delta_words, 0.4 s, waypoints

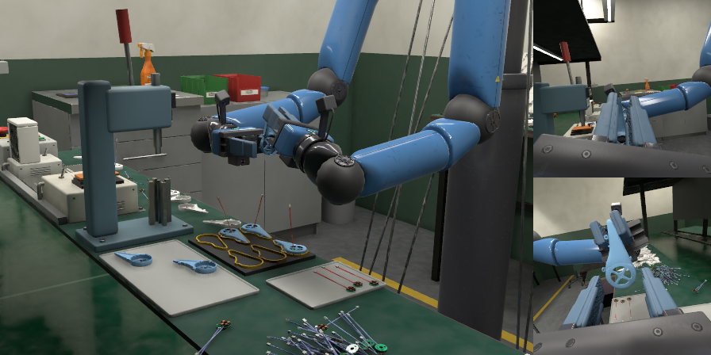R 0 222 1141, 56 -3 -83, -83 -1 -56, 52. L 18 157 1121, -44 -34 83, 80 26 54, 16. Base. Camera 426, 0 24 97, 100 -1 0

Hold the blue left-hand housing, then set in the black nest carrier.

R right 2 near 2 tipaway 0 close 40 L right 0 close 6 B500500500
